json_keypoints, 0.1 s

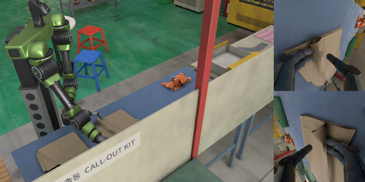R 643 -360 41, 40 63 -67, -43 -51 -74, 37, tips 0 -27 146, 12 27 146, -12 26 147. L 321 -120 38, 71 23 -67, 60 29 74, 37, tips 0 27 145, 12 -26 146, -12 -27 146. Base. Camera 658 -1545 1367, -2 80 -60, 100 0 -4
{"right": {"points": [594.3, -435.5, 121.0, 654.9, -345.5, 62.4, 630.4, -374.8, 19.9], "thumb": [0.0, -27.4, 145.6], "index": [11.5, 27.0, 146.5], "middle": [-11.5, 26.5, 146.5]}, "left": {"points": [236.5, -148.2, 118.5, 338.5, -112.1, 59.5, 304.2, -128.6, 17.4], "thumb": [0.0, 27.5, 145.3], "index": [11.5, -26.3, 146.2], "middle": [-11.5, -26.6, 146.4]}, "base": [0.0, 0.0, 0.000]}

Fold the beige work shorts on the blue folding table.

{"right": {"points": [594.1, -435.3, 120.7, 656.8, -342.6, 65.8, 628.1, -377.0, 16.0], "thumb": [0.0, -32.5, 145.6], "index": [11.5, 31.6, 146.2], "middle": [-11.5, 30.5, 146.5]}, "left": {"points": [236.6, -148.2, 118.6, 341.6, -110.7, 63.2, 301.4, -130.0, 13.9], "thumb": [0.0, 32.7, 145.3], "index": [11.5, -31.1, 146.4], "middle": [-11.5, -31.2, 146.6]}, "base": [0.0, -0.2, 0.000]}
